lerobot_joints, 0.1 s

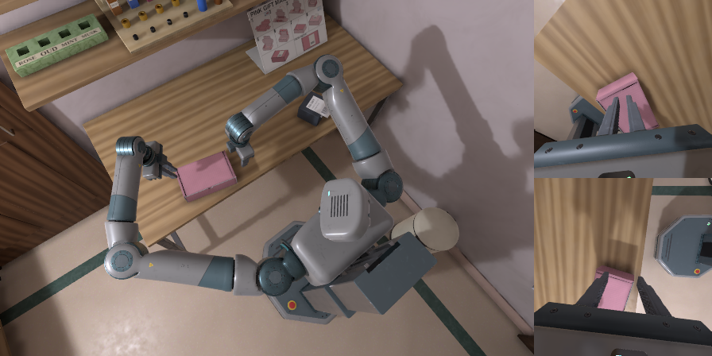R joints 115 9 -93 104 -74 86 11, 510 63 177, 14 0 -99, -98 12 -14, 66. L joints 102 51 -87 90 -70 96 -81, 622 307 145, -6 -23 -97, 84 -54 7, 17. Torso joints 532. Base. Camera 41 302 1205, 30 -24 -92, -61 -79 1
{"right_j1.pos": 115.3, "right_j2.pos": 9.2, "right_j3.pos": -92.7, "right_j4.pos": 104.3, "right_j5.pos": -74.0, "right_j6.pos": 86.1, "right_j7.pos": 10.8, "right_grip.pos": 52, "left_j1.pos": 101.6, "left_j2.pos": 50.7, "left_j3.pos": -87.4, "left_j4.pos": 89.8, "left_j5.pos": -70.3, "left_j6.pos": 95.5, "left_j7.pos": -81.4, "left_grip.pos": 13, "t1.pos": 531.8, "forward.pos": 0.0, "left.pos": 0.0, "turn_left.pos": 0.0}

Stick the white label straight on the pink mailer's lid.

{"right_j1.pos": 118.0, "right_j2.pos": 19.3, "right_j3.pos": -92.0, "right_j4.pos": 115.8, "right_j5.pos": -76.6, "right_j6.pos": 86.8, "right_j7.pos": 7.7, "right_grip.pos": 52, "left_j1.pos": 102.2, "left_j2.pos": 47.3, "left_j3.pos": -87.0, "left_j4.pos": 86.3, "left_j5.pos": -71.3, "left_j6.pos": 96.6, "left_j7.pos": -95.3, "left_grip.pos": 0, "t1.pos": 531.7, "forward.pos": 0.1, "left.pos": 0.0, "turn_left.pos": 0.0}
